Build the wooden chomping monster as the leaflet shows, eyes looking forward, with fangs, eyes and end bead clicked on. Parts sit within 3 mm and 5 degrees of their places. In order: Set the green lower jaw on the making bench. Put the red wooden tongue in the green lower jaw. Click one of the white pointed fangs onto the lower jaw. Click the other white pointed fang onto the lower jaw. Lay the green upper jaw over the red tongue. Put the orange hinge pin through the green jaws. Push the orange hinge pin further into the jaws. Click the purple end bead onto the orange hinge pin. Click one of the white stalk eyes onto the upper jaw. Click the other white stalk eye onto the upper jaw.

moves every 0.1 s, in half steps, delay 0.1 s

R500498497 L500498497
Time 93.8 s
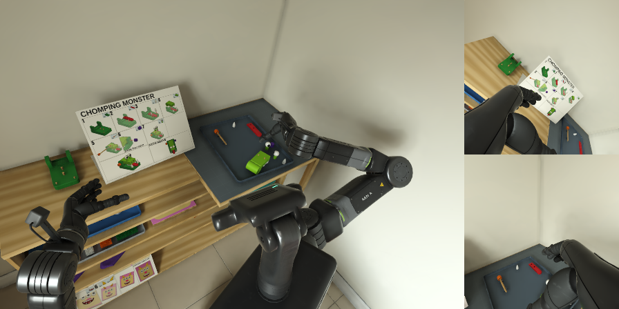C544 R549638434452572550542469585096t515488623i521606624m504606625r487607622l472604602e637631385 L439635348555514582582472450096t515512623i521394624m504394625r487393622l472396602e433696268

R499500499
R494508497494498503500
R490522496485494508500e503506497
R483538495474492514500e505508494
R477550493464490519500e510508492
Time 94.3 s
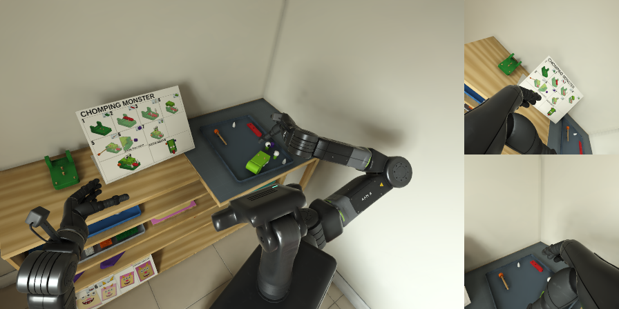C544 R548640434450573546541473587096t515488623i521606624m504606625r487607622l472604602e637632385 L439635348555514582582472450096t515512623i521394624m504394625r487393622l472396602e433696268

R470560486455488526500e510516495
R464564480445486537500e512522492
R461564475437488545500e514526488
R458554472430492556500e514528488
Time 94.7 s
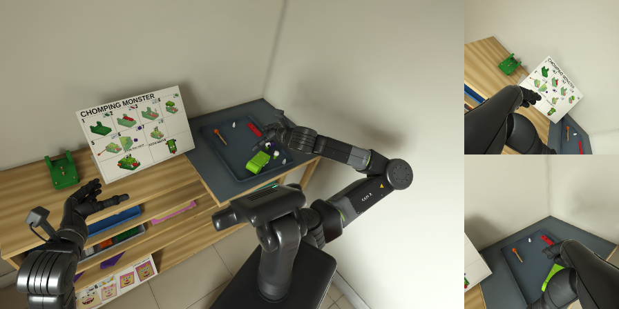C544 R543650431438575525537500593096t515488623i521606624m504606625r487607622l472604602e639635384 L439635348555514582582472450096t515512623i521394624m504394625r487393622l472396602e433696268

R455540472427498563500
R455522481425504570500
R461508492424510574500
R471492508426518576500
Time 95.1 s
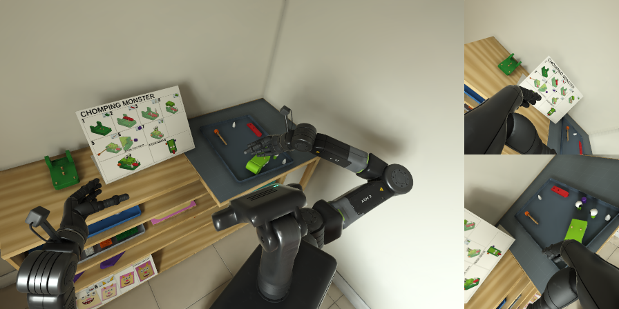C544 R533659425414550492523553582096t515488623i521606624m504606625r487607622l472604602e642640382 L439635348555514582582472450096t515512623i521394624m504394625r487393622l472396602e433696268

R481484526427526577500e509538490
R495484544431532573500e507540493
R506488556438534565500
R516492563445534558500
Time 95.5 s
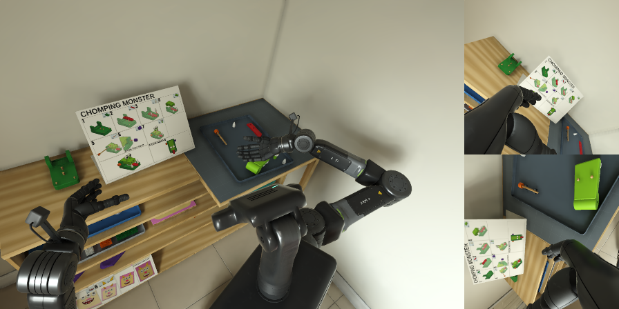C544 R528656428400497492494590544096t515488623i521606624m504606625r487607622l472604602e644647380 L439635348555514582582472450096t515512623i521394624m504394625r487393622l472396602e433696268

R523500561451532548500
R525506555458530540500
R522508544467524530500
R517508529480516519500
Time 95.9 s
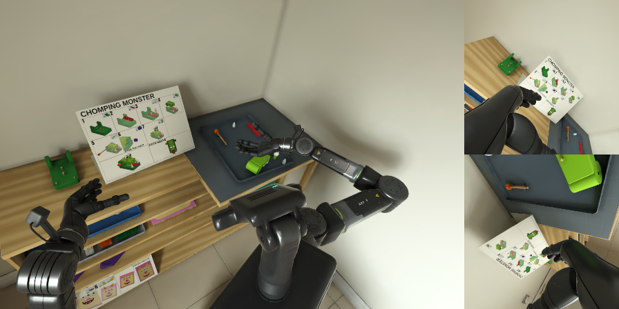C544 R531654441409464520466593514096t515488623i521606624m504606625r487607622l472604602e644652379 L439635348555514582582472450096t515512623i521394624m504394625r487393622l472396602e433696268

R509504514489510509500
hold
hold
hold
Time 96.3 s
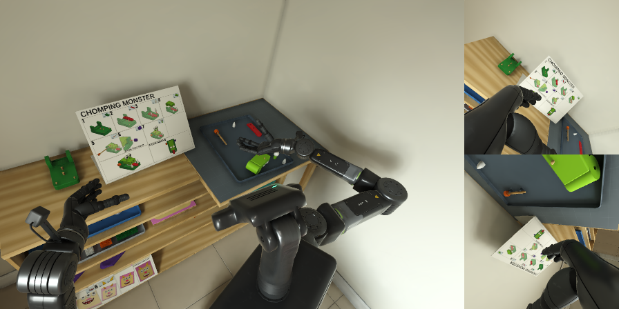C544 R534655447417457535456590506096t515488623i521606624m504606625r487607622l472604602e645654379 L439635348555514582582472450096t515512623i521394624m504394625r487393622l472396602e433696268

hold
hold
R498496496
R498494496
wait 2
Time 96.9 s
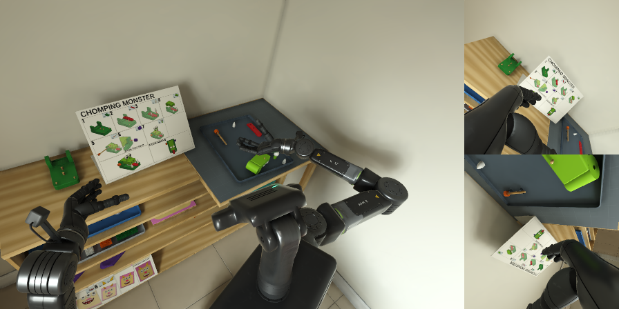C544 R534655447417457535457590506096t515488623i521606624m504606625r487607622l472604602e645653379 L439635348555514582582472450096t515512623i521394624m504394625r487393622l472396602e433696268

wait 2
R499492499499500504500
R494480500499502510500
R489466503495504517500
R486454506493506523500e494500513
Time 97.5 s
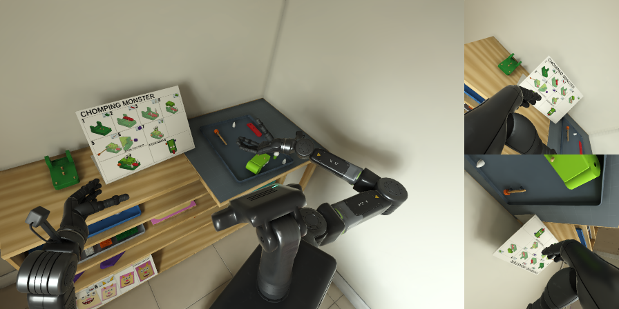C544 R534653447418455535454589505096t515488623i521606624m504606625r487607622l472604602e645654379 L439635348555514582582472450096t515512623i521394624m504394625r487393622l472396602e433696268

R486440509489508530500e491498516
R486430512486510536500e491502519
R488426513482512540500e488508522
R492424517478514545500e486508525
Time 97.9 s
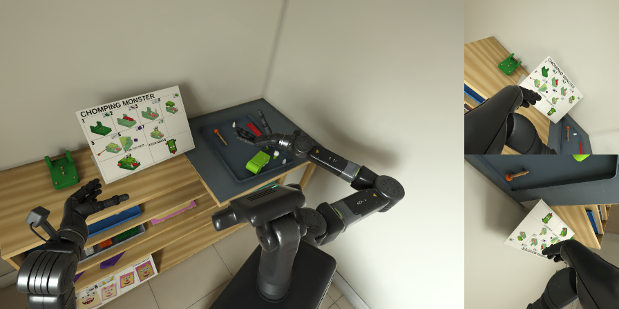C544 R532645449427446541442581503096t515488623i521606624m504606625r487607622l472604602e643654382 L439635348555514582582472450096t515512623i521394624m504394625r487393622l472396602e433696268

R495426523473516548500
R500430527465520547500
R500442527460520544500e483506531
R501456525454520542500e479502532
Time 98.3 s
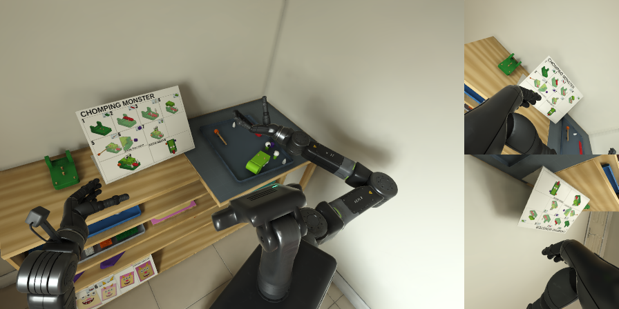C544 R532629455453436560418558497096t515488623i521606624m504606625r487607622l472604602e640655387 L439635348555514582582472450096t515512623i521394624m504394625r487393622l472396602e433696268

R500474521449518538500e479508532
R495492517443516532500e473504535
R490508508439514526500e475502534
R484528499434512519500e471500535
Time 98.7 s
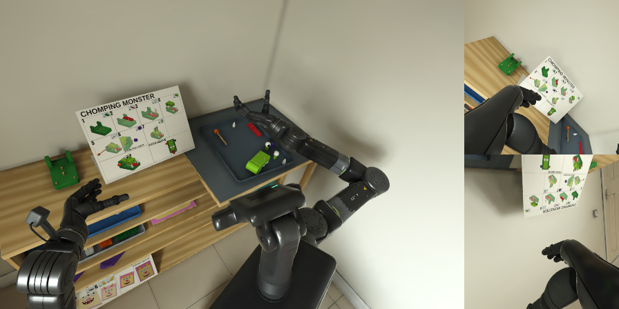C544 R532624460474448581407537494096t515488623i521606624m504606625r487607622l472604602e636656393 L439635348555514582582472450096t515512623i521394624m504394625r487393622l472396602e433696268

R476556494424512512500e467496540
R468578487417510505500e460494544
R466592475414510500500
R471592457416510494500
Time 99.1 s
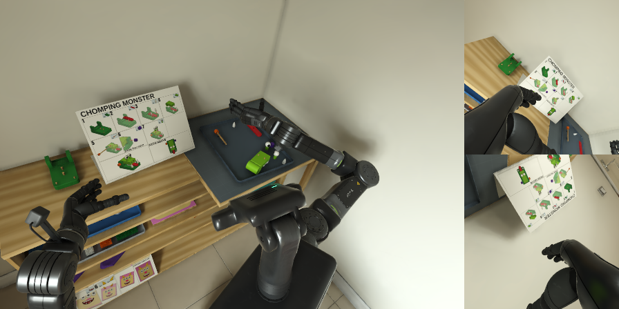C544 R529635461486495599403521487096t515488623i521606624m504606625r487607622l472604602e629655400 L439635348555514582582472450096t515512623i521394624m504394625r487393622l472396602e433696268

R481568456417516503500
R491538462417526514500
R498514466422534521500
R500506462429534519500
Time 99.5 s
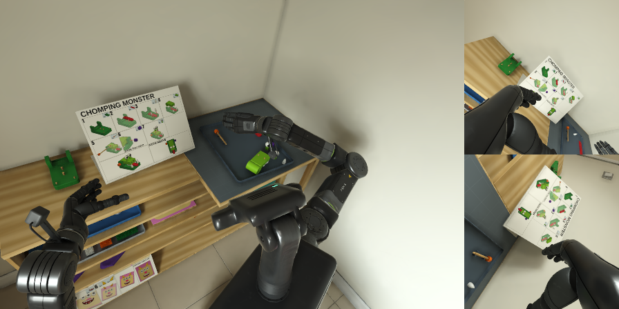C544 R525652454495547588402512488096t515488623i521606624m504606625r487607622l472604602e621653408 L439635349555514582582472450096t515512623i521394624m504394625r487393622l472396602e433696268

R499500459438530514500
R500498462450526511500
R500494465459520509500
R500496473469516504500
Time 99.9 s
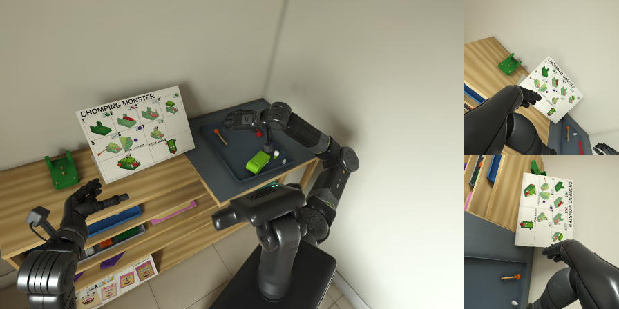C544 R525654446504579561400501505096t515488623i521606624m504606625r487607622l472604602e615651412 L439635349555514582582472450096t515512623i521394624m504394625r487393622l472396602e433696268

R500494479479510502500
R499496489489506501500
hold
L500498497
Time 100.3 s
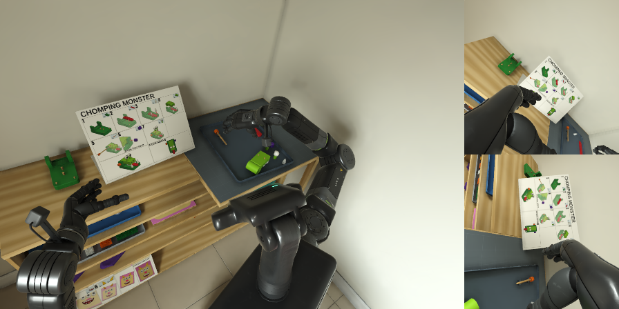C544 R525654442506588547401500513096t515488623i521606624m504606625r487607622l472604602e612650414 L439635349555514582582472450096t515512623i521394624m504394625r487393622l472396602e433696268

hold
R501498496
hold
L501500499500500503500
L509502502496502510500
L517508510491506522500
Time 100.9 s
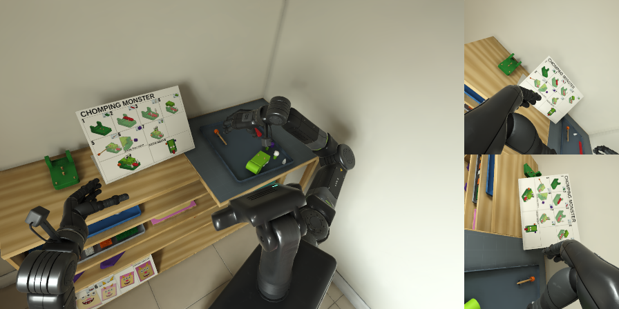C544 R525654441506588546401500514096t515488623i521606624m504606625r487607622l472604602e612650414 L439635349555514582582472450096t515512623i521394624m504394625r487393622l472396602e433696268

L525514517485510535500
L529522521478514548500e477460495
L531532523473516559500e473448491
L529542521468520568500e470440489
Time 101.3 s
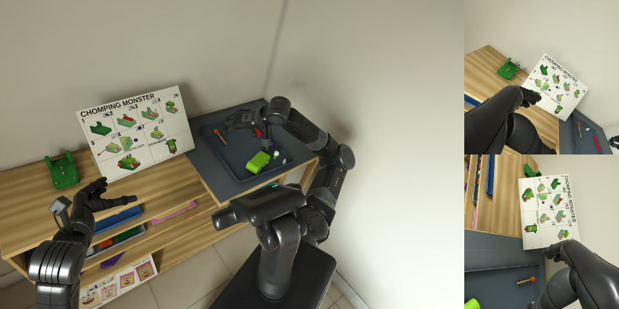C544 R525654442506588546401500513096t515488623i521606624m504606625r487607622l472604602e612650414 L443639352555533577584485447096t515512623i521394624m504394625r487393622l472396602e431691268

R500496497 L522552517462522574500e473436489
L512560511457524580500e472428486
L499566501456524581500e476426481
L484568491450526582500e478426480
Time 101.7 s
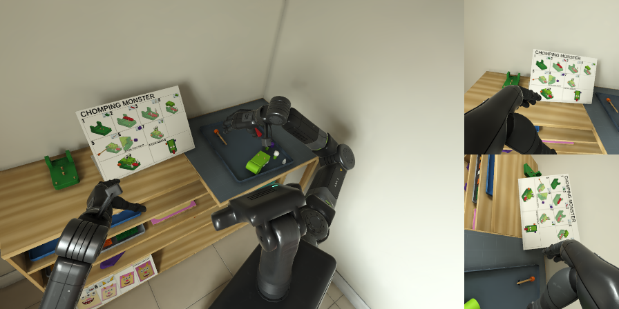C544 R525654442506588546401500514096t515488623i521606624m504606625r487607622l472604602e612650414 L446650355539572557577509437096t515512623i521394624m504394625r487393622l472396602e425679266

L469566480448524577500e482426475
L456562471447524573500e486428474
L447556463447522568500e489434471
L444546457449520559500e493440472
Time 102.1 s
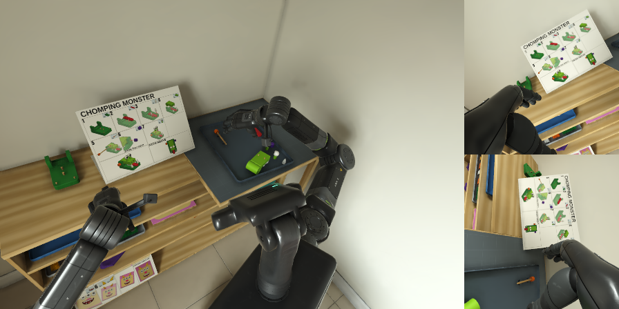C544 R525654442506588546401500513096t515488623i521606624m504606625r487607622l472604602e612650414 L440664351501597524557519420096t515512623i521394624m504394625r487393622l472396602e422665261

L444536455453516552500e496446475
L447528454460512542500e499458477
L454520458465510533500e499464477
L464514468473508524500e501472484
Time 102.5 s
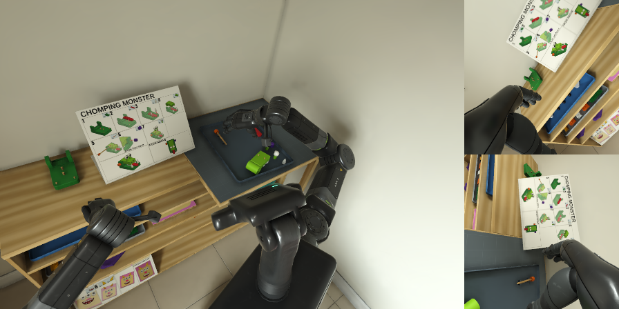C544 R525654442506588546401500513096t515488623i521606624m504606625r487607622l472604602e612650414 L428672342468594494542509410096t515512623i521394624m504394625r487393622l472396602e421655256

L476506478481506515500e501480493
L490502488490502508500
hold
L500498497
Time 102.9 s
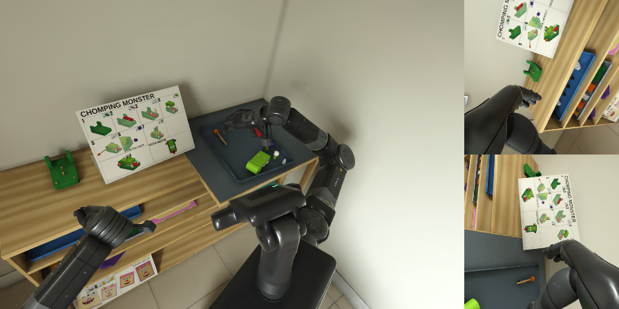C544 R525654442506588546401500513096t515488623i521606624m504606625r487607622l472604602e612651414 L422674337457588482538500407096t515512623i521394624m504394625r487393622l472396602e421651254

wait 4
L501498496
hold
hold
L501498496
hold
hold
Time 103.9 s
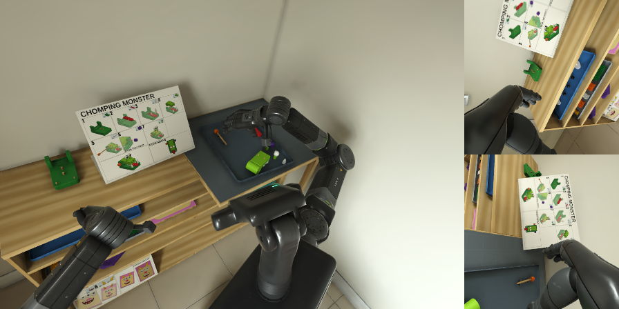C544 R525654442506588546401500513096t515488623i521606624m504606625r487607622l472604602e612651414 L423674337457588482538500408096t515512623i521394624m504394625r487393622l472396602e421651254

B501500499
B508501493
B520503483
B533504472
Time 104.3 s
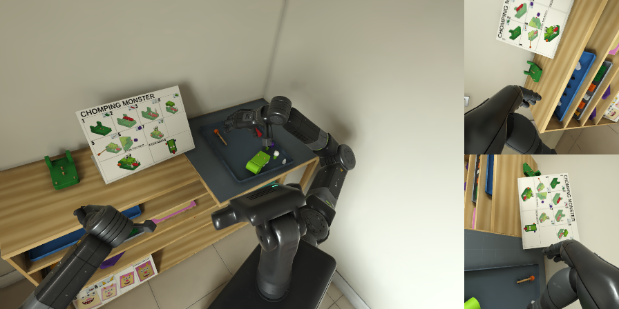C544 R526654442507588547401500515096t515488623i521606624m504606625r487607622l472604602e612651414 L422674339456588483537500407096t515512623i521394624m504394625r487393622l472396602e420651255

B545505463
B554505455
B560506450
B561506449
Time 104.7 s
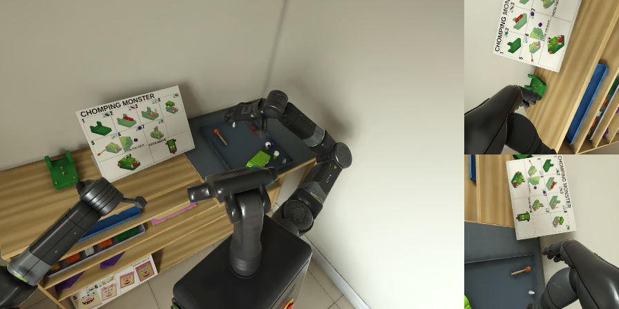C544 R527654455512588545403500526096t515488623i521606624m504606625r487607622l472604602e609650416 L412674364455588488526500404096t515512623i521394624m504394625r487393622l472396602e403651277

L501496499 B559506451
B553505456
B545505462
B534504471
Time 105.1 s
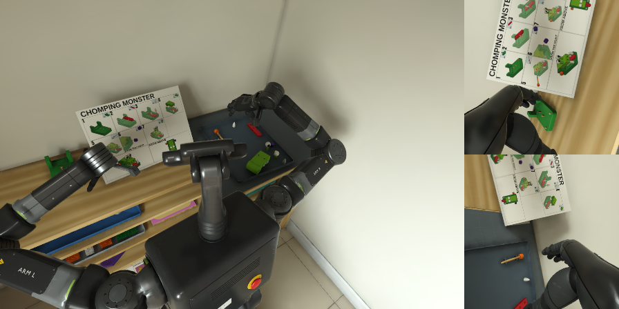C544 R529654470518588543408500538096t515488623i521606624m504606625r487607622l472604602e607651420 L403675395454588494513500401096t515512623i521394624m504394625r487393622l472396602e382651311

B521503482
hold
hold
hold
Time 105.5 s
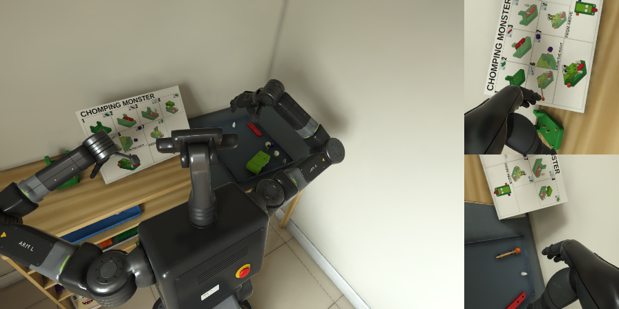C544 R531654474520588542410500543096t515488623i521606624m504606625r487607622l472604602e606651421 L401674405453588496509500400096t515512623i521394624m504394625r487393622l472396602e375651326

hold
hold
hold
hold
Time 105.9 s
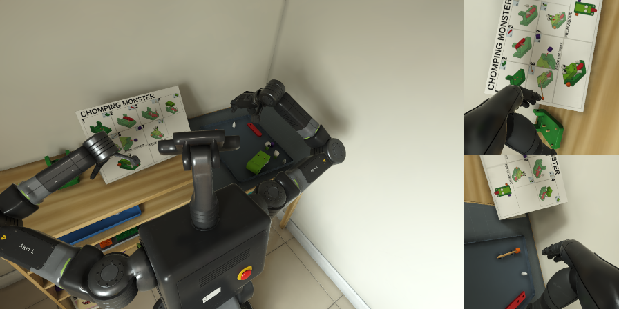C544 R531654474520588542409500542096t515488623i521606624m504606625r487607622l472604602e606651421 L402674405453588496509500400096t515512623i521394624m504394625r487393622l472396602e375651326

hold
hold
hold
hold
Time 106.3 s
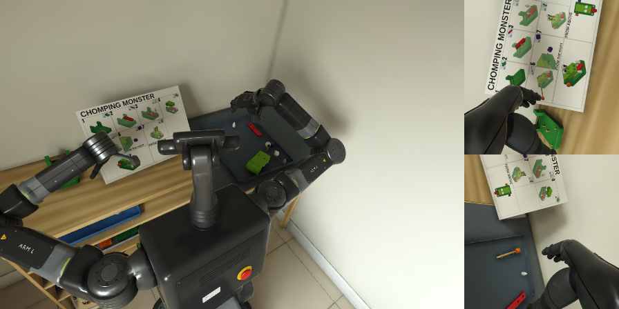C544 R531654474520588542409500542096t515488623i521606624m504606625r487607622l472604602e605651421 L402674405453588496509500400096t515512623i521394624m504394625r487393622l472396602e375651326

hold
Lr500504501
Li501500500m501500500r500524499l501512505
Li502500500m502500500r501558481l505543504
Li502500500r502559455l507563480
Lr502537451l505550456
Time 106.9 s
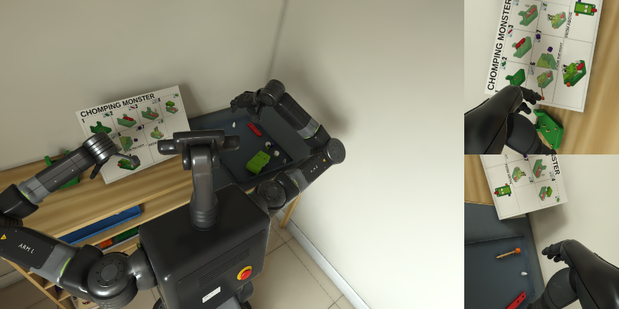C544 R531654474520588542409500542096t515488623i521606624m504606625r487607622l472604602e605651421 L402674405453588496509500400096t515512623i522395624m505394625r487410622l473403606e375651326

Lr501511468l503522458
Lr501501489
Ll500498493
L499492501500504500500r501500498l500499496
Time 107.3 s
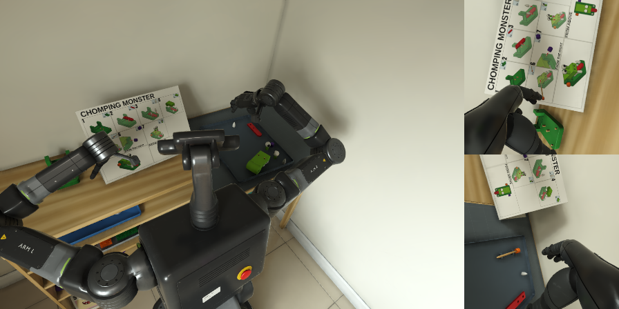C544 R531654474520588542409500542096t515488623i521606624m504606625r487607622l472604602e605651421 L402674405453588496509500400096t515512623i523394624m506394625r490460571l479462564e375651326

L498478514500512500500r500500498l500499497
L494460530501526499500r500500496
L484448542500544497500
L462452539500556497500
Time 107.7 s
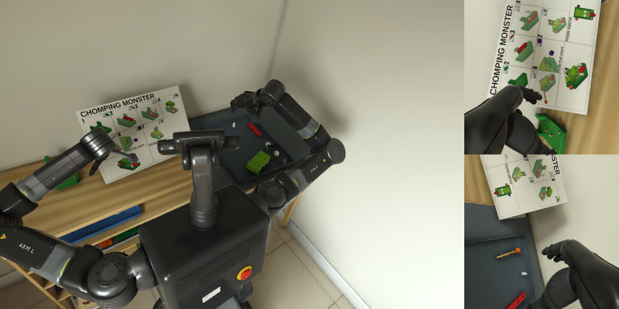C544 R531654474520588542409500542096t515488623i521606624m504606625r487607622l472604602e605651421 L401671408453588499501500400096t515512623i523394624m506394625r490460568l479461560e375650326

L433486512500560497500
L409524482501556496500
L397556458500548497500
L396564457501542499500
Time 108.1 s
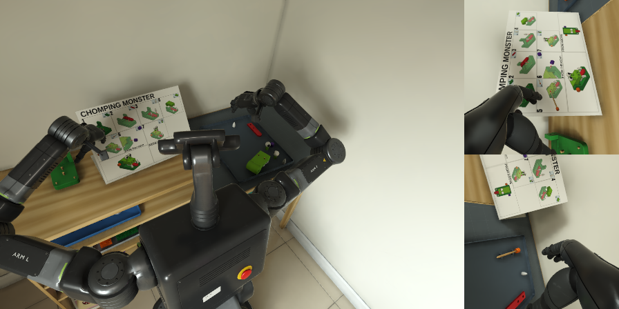C544 R531654474520588542409500542096t515488623i521606624m504606625r487607622l472604602e605651421 L391668412458589515465499406096t515512623i523394624m506394625r490460566l479461560e373653317

L397566477501542499500
L395560505500546497500
L395548535499550499500
L402538554497550500500e511508580
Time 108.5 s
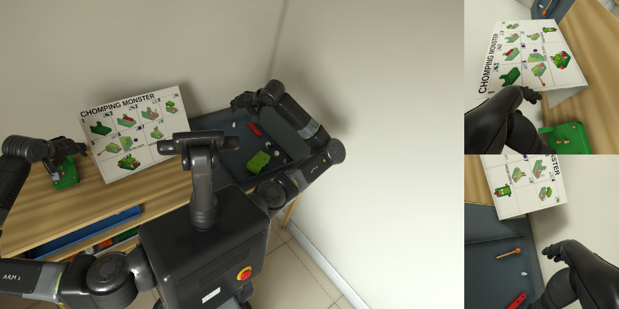C544 R531654473520588543409500542096t515488623i521606624m504606625r487607622l472604602e606651421 L372680408465590526440500420096t515512623i523394624m506394625r490460566l479461560e372661305

L419534556499542501500
L437534548500532500500
L460540532500520500500
L478538515501510501500
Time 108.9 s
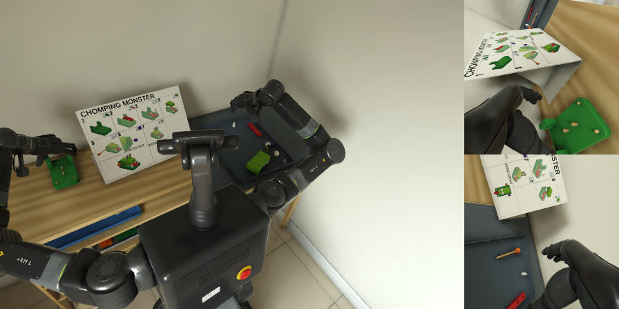C544 R531654474520588542409500542096t515488623i521606624m504606625r487607622l472604602e605651421 L356688418475591534420501440096t515512623i523394624m506394625r490460566l479461560e374662321

L490524505
hold
hold
hold
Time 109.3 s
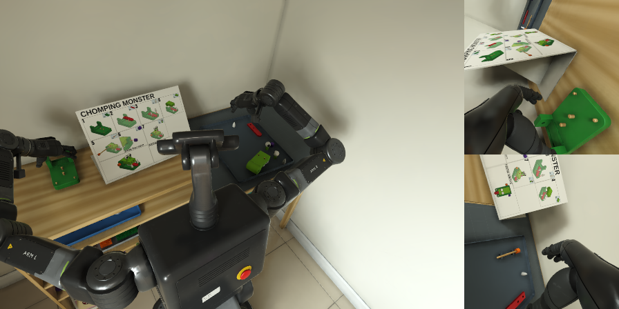C544 R531654474520588543409500542096t515488623i521606624m504606625r487607622l472604602e606651421 L353693420476590535417501444096t515512623i523394624m506394625r490460566l479461560e376664326

L499520501
L497540503499500501500
L496560507
L493560507
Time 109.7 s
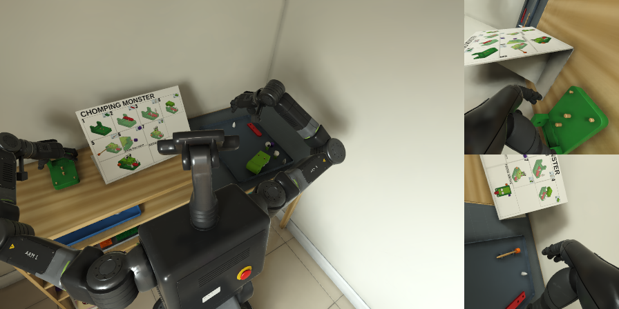C544 R531654474520588542409500542096t515488623i521606624m504606625r487607622l472604602e606651421 L353698421476591535417500444096t515512623i523394624m506394625r490460566l479461560e376666326

L495556506
L496546504
L497532503
L497524503
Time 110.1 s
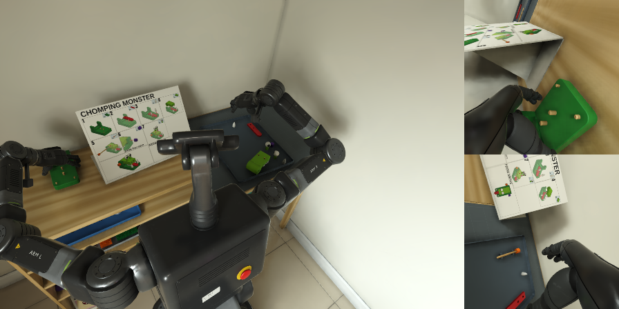C544 R531654474520588542409500542096t515488623i521606624m504606625r487607622l472604602e606651421 L351708423476591535417500444096t515512623i523394624m506394625r490460566l479461560e377670328

hold
L500504500
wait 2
Lt500495501i500508501m500505500
hold
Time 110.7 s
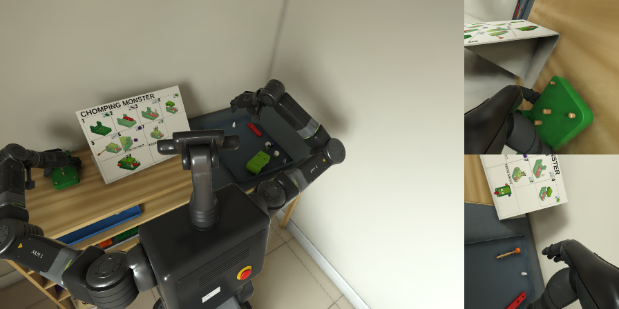C544 R531654474520588542409500542096t515488623i521606624m504606625r487607622l472604602e606651421 L351711423476591535418500443096t515512623i523394624m506394625r490460566l479461560e378672329

Lt500496501i501507501m500505500
Lt500493500i501499500m500505500
Lm500505500
Lt500495500i500498500m500505500
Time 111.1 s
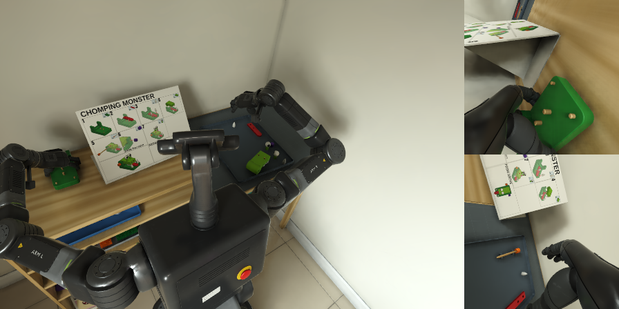C544 R531654474520588542409500542096t515488623i521606624m504606625r487607622l472604602e606651421 L351711423476591535418500443090t515506624i524401625m506400625r490460566l479461560e378672329

Lt500499500i500502500m500501500
Lt500488501i499509501m500506500r500499498l500500499
Lt501476501i499514502m500512500r500500497l501500497
Lt501468499i499515502m500516499r500500497
Lr500500497l501499497
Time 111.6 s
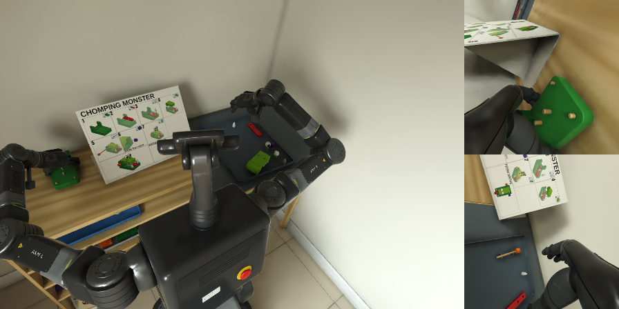C544 R531654474520588542409500542096t515488623i521606624m504606625r487607622l472604602e606651421 L351711423476591535418500443083t515501624i523403625m506403625r490460564l479461558e378672329

Lt501468498i499516501m500517499r500500497l501500497
Lr500500497
Lr500500497l500500498
hold
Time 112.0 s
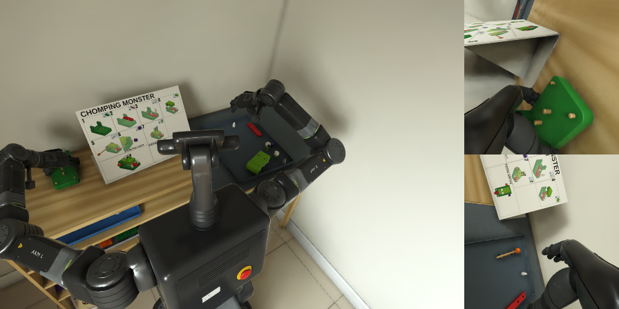C544 R531654474520588542409500542096t515488623i521606624m504606625r487607622l472604602e606651421 L351711423476591535418499443082t515500624i523403625m506403625r491460560l479461554e378672329

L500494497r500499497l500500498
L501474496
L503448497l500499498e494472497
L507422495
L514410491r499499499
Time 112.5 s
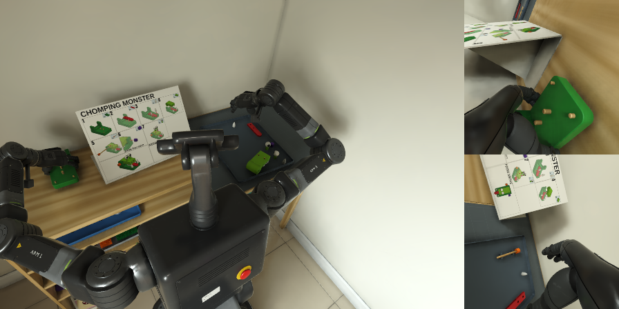C544 R531654474520588542409500542096t515488623i521606624m504606625r487607622l472604602e606651421 L351707423476591535417499444082t515500624i524403625m506403625r491459557l479460552e377670328

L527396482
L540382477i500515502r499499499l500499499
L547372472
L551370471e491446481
